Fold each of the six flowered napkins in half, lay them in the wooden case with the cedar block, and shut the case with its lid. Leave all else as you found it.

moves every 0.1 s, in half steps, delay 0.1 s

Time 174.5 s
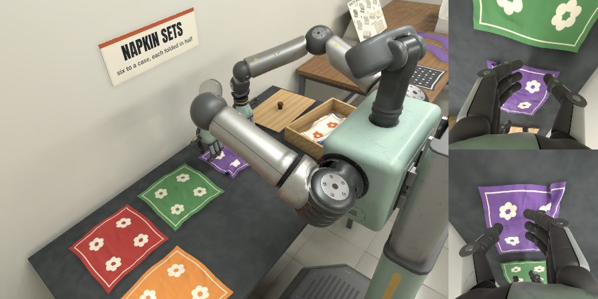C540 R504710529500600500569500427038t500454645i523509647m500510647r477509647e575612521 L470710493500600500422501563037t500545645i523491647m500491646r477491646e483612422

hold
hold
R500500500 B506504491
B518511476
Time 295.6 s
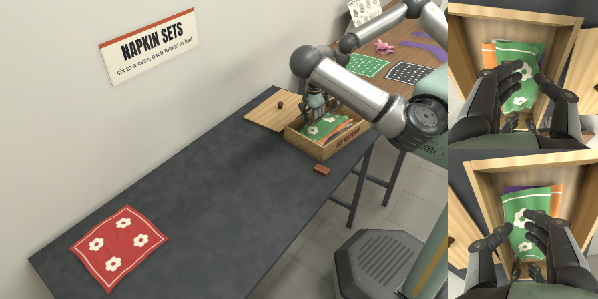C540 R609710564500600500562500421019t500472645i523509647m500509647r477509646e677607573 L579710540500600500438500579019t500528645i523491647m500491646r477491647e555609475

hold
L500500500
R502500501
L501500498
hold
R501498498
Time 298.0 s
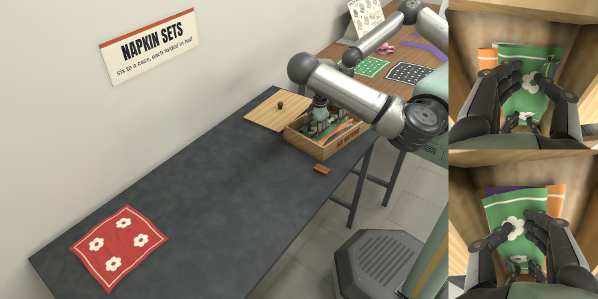C540 R612723558497600504562505421019t500472645i523509647m500509647r477509646e675613575 L584723535497600504439495579019t500528645i523491647m500491646r477491647e553615476

L505500496
hold
L501498498
hold
hold
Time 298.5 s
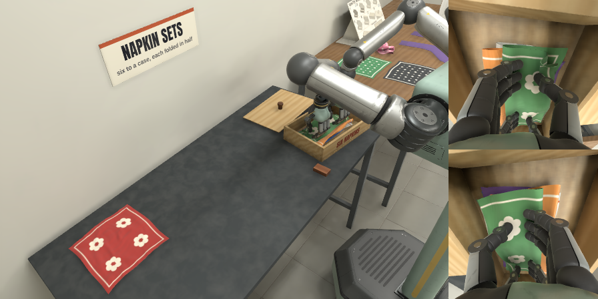C540 R612723557497600504562505421019t500472645i523509647m500509647r477509646e675612574 L585723534497600504439495579019t500528645i523491647m500491646r477491647e553615476

hold
hold
R501498498 L503496500
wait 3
R501488498 L501490498
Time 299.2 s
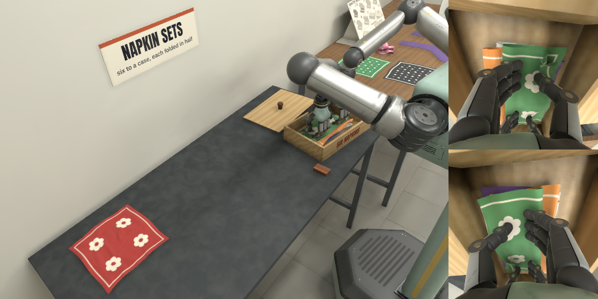C540 R612723557497600504562505421019t500472645i523509647m500509647r477509646e675612574 L585723535497600504439495579019t500528645i523491647m500491646r477491647e553615476

R500476500 L500478500
R500470503 L499470502
R497472505 L495470504
R490474510498500499500 L491474509
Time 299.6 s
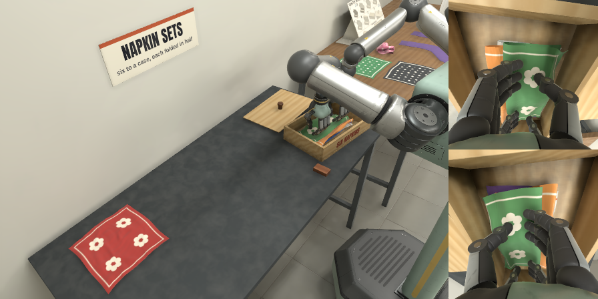C540 R612719558497600504562505422019t500472645i523509647m500509647r477509646e677610574 L585719535497600504439495579019t500528645i523491647m500491646r477491647e553613475

R484478513 L488478514498498499500
R482484515498500499500 L485484514
R484488513 L486488512498500499500
R491492509
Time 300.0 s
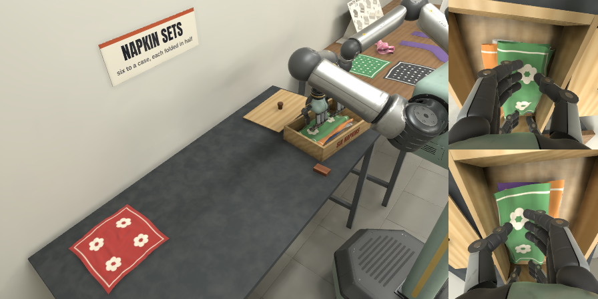C540 R609714561497600503562504421019t500472645i523509647m500509647r477509646e676608573 L581714538497600503438496578019t500528645i523491647m500491646r477491647e554611475

R499496502500500500500 L500496500
hold
hold
R498506499503500502500 L501506506503500502500
R496514502508500506500 L502514511508500506500
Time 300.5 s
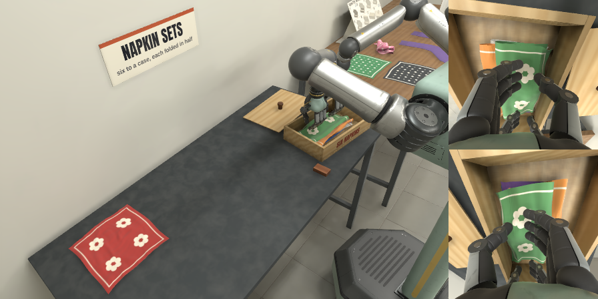C540 R608714562498600503562504421019t500472645i523509647m500509647r477509646e675608573 L581714539498600503438496579019t500528645i523491647m500491646r477491647e554610475

R495520504511500508500 L504520512511500508500
R495524504512500511500 L505524511513500509500
R497526500510500510500 L502526504510500507500
R500526500507500505500 L500526500507500505500e503510509
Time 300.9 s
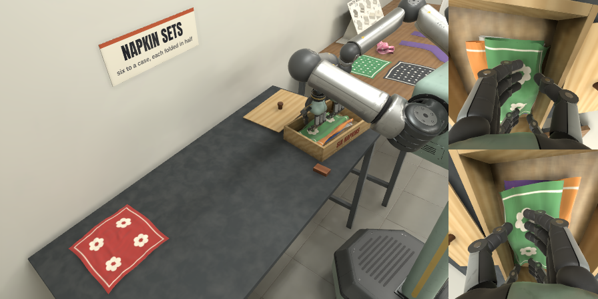C540 R606718563492599510561513422019t500472645i523509647m500509647r477509646e675610573 L581718542492599510439487578019t500528645i523491647m500491646r477491647e554613477

R501524498503500502500 L501524498505500503500e503510509
R501520498503500502500 L501518498
L501510498
R502502497
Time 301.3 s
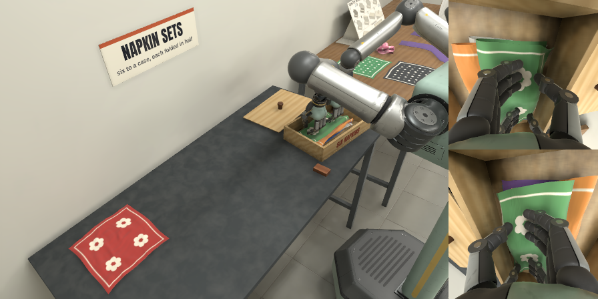C540 R606723563489599513561517422019t500472645i523509647m500509647r477509646e673613574 L581723542490599514439483578019t500528645i523491647m500491646r477491647e554615478

hold
hold
hold
R505498496 L503498495
R507498493 L506498492
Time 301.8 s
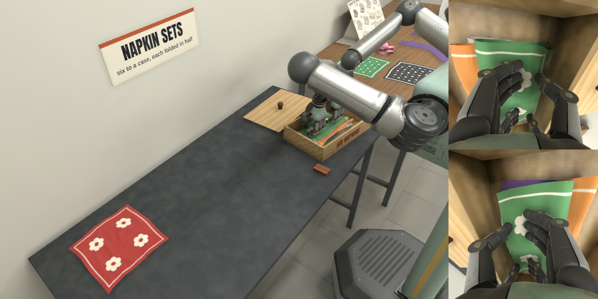C540 R606724563489598514561517423019t500472645i523509647m500509647r477509646e673613574 L581724542490599514439483578019t500528645i523491647m500491646r477491647e554615478

R509498491 L510498490
R508498489 L511498488
R508498489 L509498487
R507498490 L507498490
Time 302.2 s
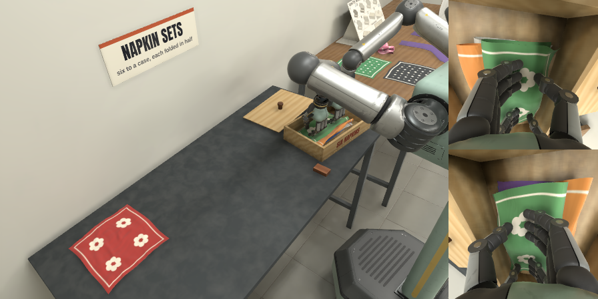C540 R608724561489598514561517423019t500472645i523509647m500509647r477509646e674613574 L582724540490599514439483578019t500528645i523491647m500491646r477491647e554615477

R505498493
hold
hold
R503500500 L503502500
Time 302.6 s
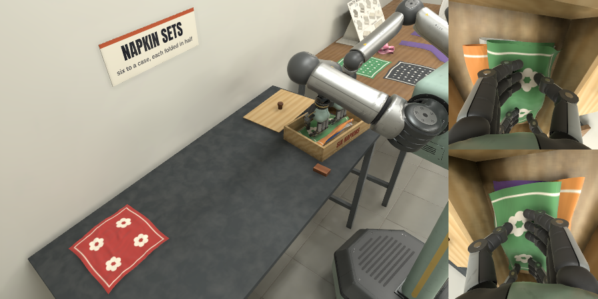C540 R608724560489598514561517423019t500472645i523509647m500509647r477509646e674613574 L583724539490599514439483577019t500528645i523491647m500491646r477491647e553615477

R503502500
R501504498e495500497 L501502498
L501502498
R501500498
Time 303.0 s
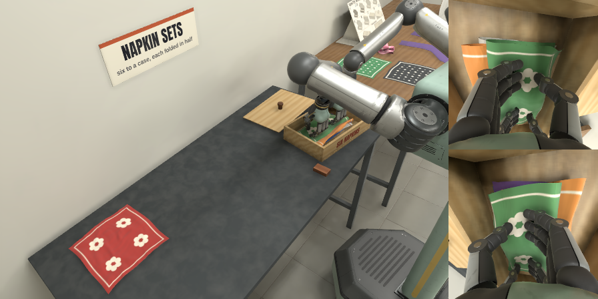C540 R608725560489598514561517423019t500472645i523509647m500509647r477509646e674613574 L583724539490599514439483578019t500528645i523491647m500491646r477491647e553615477

hold
hold
hold
R503498495 L503500495
R506498492 L506498492
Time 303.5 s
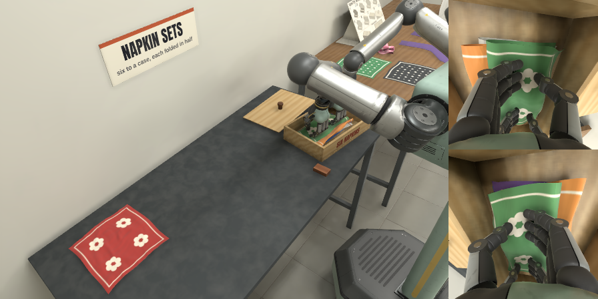C540 R609725560489598514561517423019t500472645i523509647m500509647r477509646e674613574 L583725539490599514439483578019t500528645i523491647m500491646r477491647e553616477

R509498491 L507498490
R509498491 L508498489
R507498490 L510498490
R507498490 L507498493
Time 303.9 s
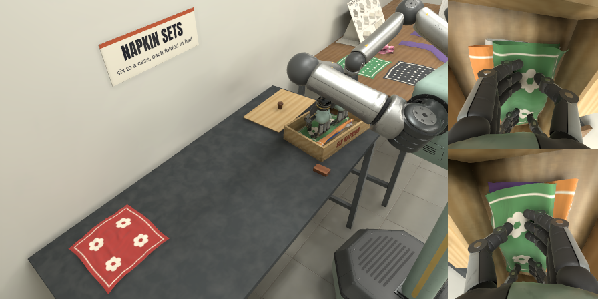C540 R610725558489598514561517423019t500472645i523509647m500509647r477509646e674613574 L585725537490599514439483577019t500528645i523491647m500491646r477491647e553616477

hold
L502498497
hold
hold
R503500495 L502500497
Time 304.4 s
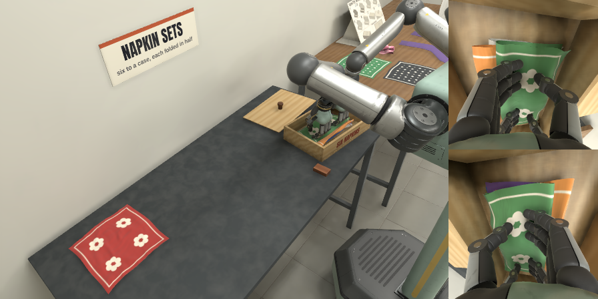C540 R610725557489598514561517423019t500472645i523509647m500509647r477509646e674613574 L585725536490599514439483578019t500528645i523491647m500491646r477491647e553615477

R505500493 L506500495
R506500492 L509500491
R510500490 L510500490
R511498488 L508498489
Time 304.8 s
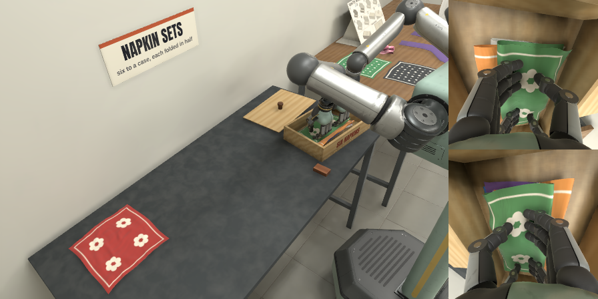C540 R611725556489598514561517423019t500472645i523509647m500509647r477509646e674613574 L586725535490599514439483578019t500528645i523491647m500491646r477491647e553615477

R510498490 L508498489
R507498490 L508498489
R508500489 L510500490
R507500490 L509500491
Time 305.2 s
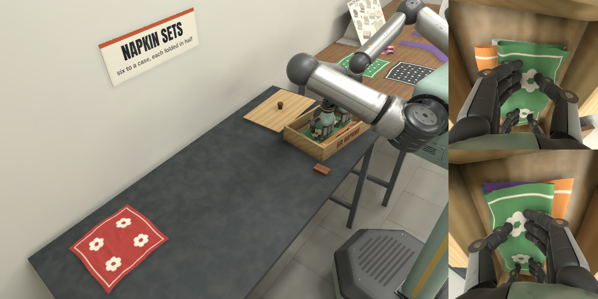C540 R613725554489598514561517423019t500472645i523509647m500509647r477509646e674612574 L588725533490599514439483578019t500528645i523491647m500491646r477491647e553615476

R507498493 L506498492
R505498496 L503498495
hold
hold
R501486498 L501486498
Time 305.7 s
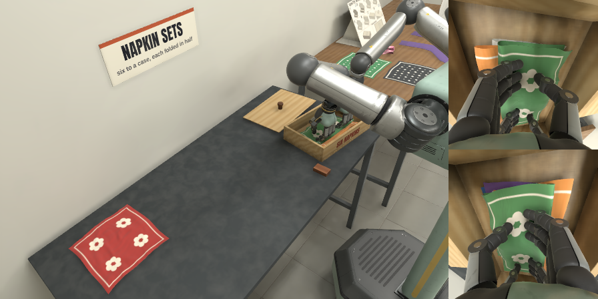C540 R614725553489598514561517423019t500472645i523509647m500509647r477509646e675612574 L589725532490599514439483577019t500528645i523491647m500491646r477491647e553615476

R501472498498500499500 L500472500
R499456502497500498500 L499456502497500498500e507472493
R500446507495500497500 L497446505495500497500
R498440520495500497500 L488438514495500497500
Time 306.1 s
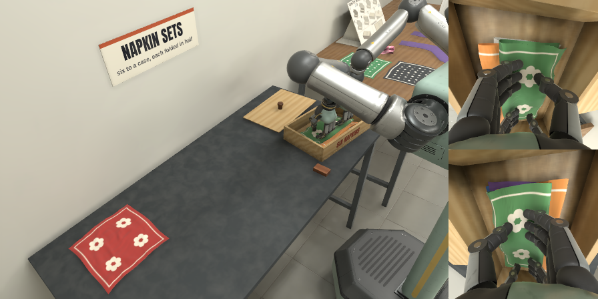C540 R614721553490599513561516422019t500472645i523509647m500509647r477509646e676609574 L588721532490599513439483578019t500528645i523491647m500491646r477491647e553612475

R498440535493500495500e523470494 L476440520493500495500
R494442547492500494500 L466444528492500494500
R493448556492500494500 L462448534492500494500
R492458558493500493500 L460458536492500494500
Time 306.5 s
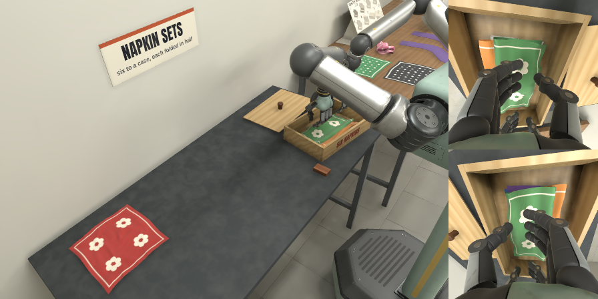C540 R613707560493600508561510422019t500472645i523509647m500509647r477509646e682603573 L583707537494600508439490578019t500528645i523491647m500491646r477491647e554606472

R488468555495500494500 L461466539493500495500
R481474555495500497500 L457472541495500497500
R476476556497500498500 L457476543497500498500
R473482557497502498500 L456482545497500498500e528498534
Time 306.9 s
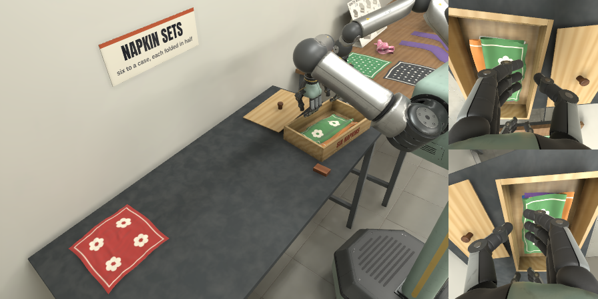C540 R610700573497600502562503422019t500472645i523509647m500509647r477509646e682601572 L574699545498600503438497579019t500528645i523491647m500491646r477491647e557604475

R472486551497502498500 L459486545
R475492539 L468492536498500499500
R482496526500500497500 L478496524
R491496513 L489498512
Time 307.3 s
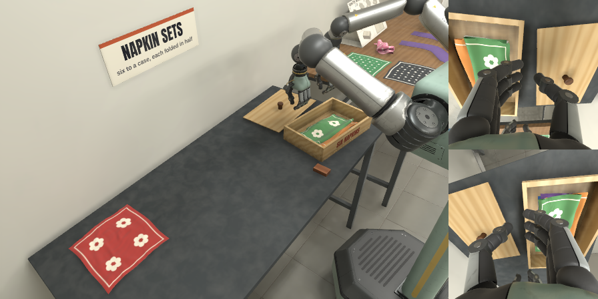C540 R604697584499600500561500421019t500472645i523509647m500509647r477509646e675602570 L566697554500600501438499579019t500528645i523491647m500491646r477491647e563604481

hold
hold
R504498498
hold
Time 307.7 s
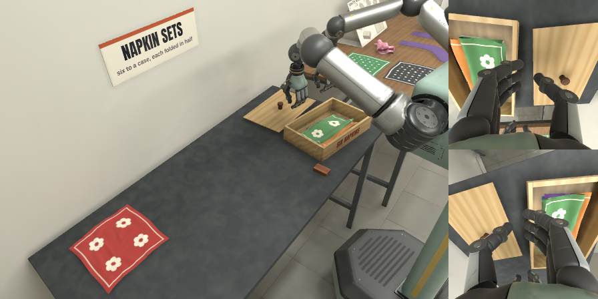C540 R602697586501600500561499421019t500472645i523509647m500509647r477509646e673603568 L564697557500600500438500579019t500528645i523491647m500491646r477491647e564604483

B501503501
B502508502
B504515503
B506521505
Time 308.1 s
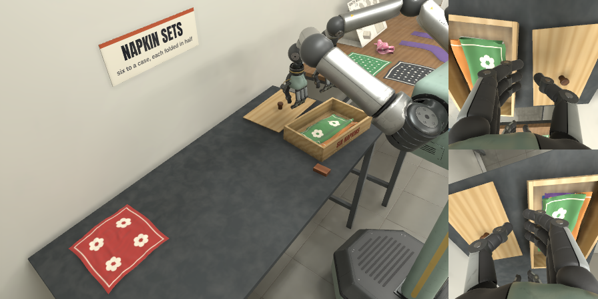C540 R601696586500600500562500421019t500472645i523509647m500509647r477509646e671603568 L563696556500600500438500578019t500528645i523491647m500491646r477491647e562604482

B508527507
B509532508
B510537509
B512541511
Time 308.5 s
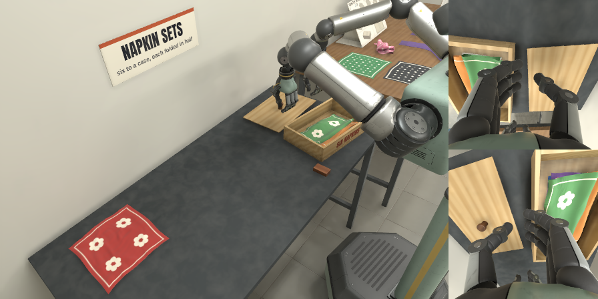C540 R588697580500600500563500422019t500472645i523509647m500509647r477509646e658603563 L550697549500600500436500577019t500528645i523491647m500491646r477491647e551604475

B513546512
L498498496 B514551513
B515555514
B516558515
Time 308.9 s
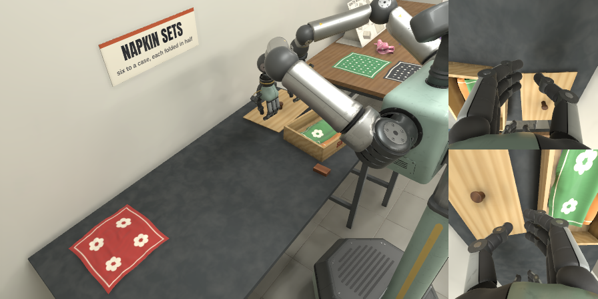C540 R564697569500600500566500425019t500472645i523509647m500509647r477509646e636603554 L528697537500600500434500575019t500528645i523491647m500491646r477491647e531604463

B517561515
B517564516
B518566517
B519568517
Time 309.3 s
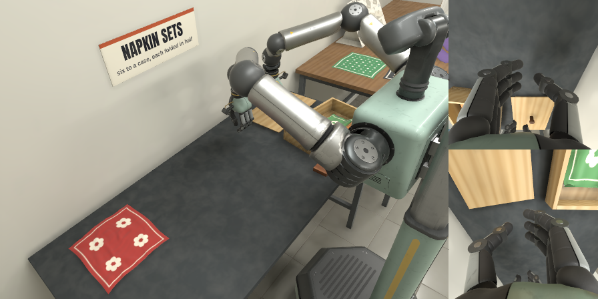C540 R537697554500600500569500427019t500472645i523509647m500509647r477509646e605603541 L502696521500600500431500572019t500528645i523491647m500491646r477491647e505604445

B519571517
B519572518
B519571518
B519570518
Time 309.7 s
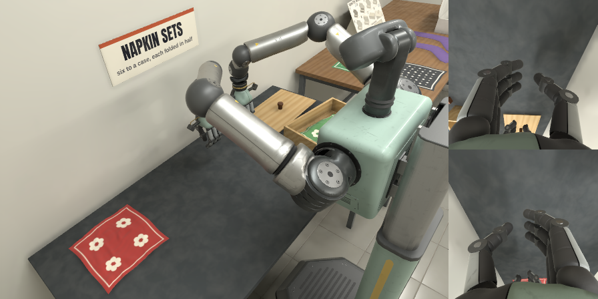C540 R504697534500600500572500431019t500472645i523509647m500509647r477509646e572603524 L470696499500600500427500568019t500528645i523491647m500491646r477491647e477604423

B519570518
B519569517
B518566516
B518565517
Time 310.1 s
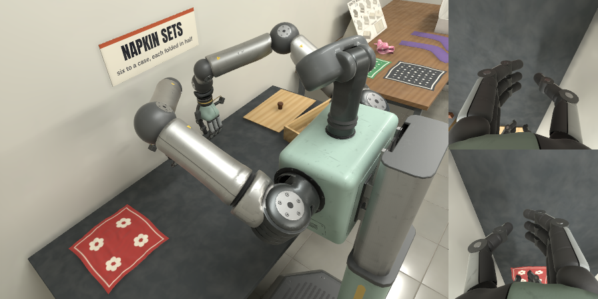C540 R466697509501600500577500436019t500472645i523509647m500509647r477509646e539603506 L435696472500600500423500564019t500528645i523491647m500491646r477491647e450604399

B517561516
B516559515
B515555513
B514550513
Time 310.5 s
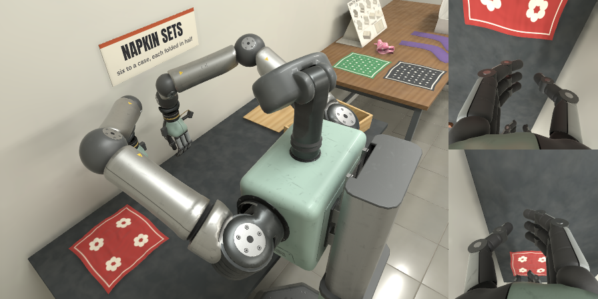C540 R437697487501600500580500439019t500472645i523509647m500509647r477509646e511603488 L408697448500600500420500560019t500528645i523491647m500491646r477491647e427604377

B513546512
B511541510
B510536509
B509531508
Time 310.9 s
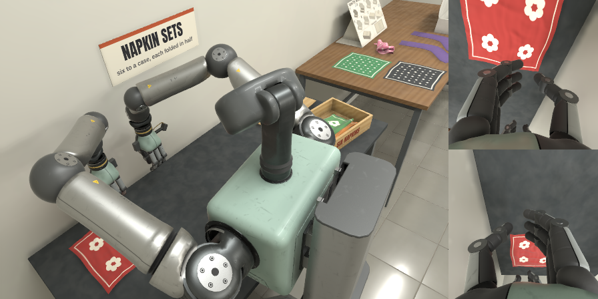C540 R417697470501600500582500442019t500472645i523509647m500509647r477509646e490603474 L389697430500600500418500557019t500528645i523491647m500491646r477491647e410604360

B507526507
R503500502499500502500 B506521505
B504514504
B502508502
